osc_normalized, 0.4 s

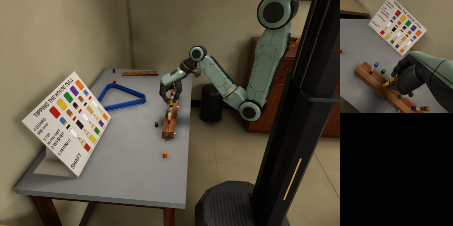R 458 -110 139, 0 0 -100, 99 11 0, 10, tips 19 40 148, 31 70 150, 8 67 150, -14 52 67. Base. Camera 389 950 767, 6 -83 -55, -100 -7 1

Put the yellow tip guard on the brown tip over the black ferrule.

[-0.001, 0.000, -0.008, 0.000, 0.000, 0.000, 0.83, -0.002, -0.042, 0.010, 0.001, 0.031, 0.009, 0.000, 0.019, 0.006, 0.000, 0.000, 0.000, 0.000, 0.000, 0.000]
